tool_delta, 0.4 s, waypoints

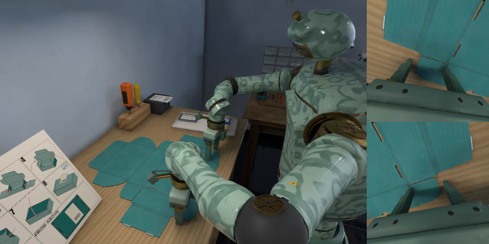R 111 561 737, -6 100 -2, 49 5 87, 72. L -7 562 454, -2 100 5, 26 -4 96, 72. Base. Camera 576, -1 49 87, 100 1 0

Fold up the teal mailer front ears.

R498488500501500500501 L499512500499500500500 B500500500
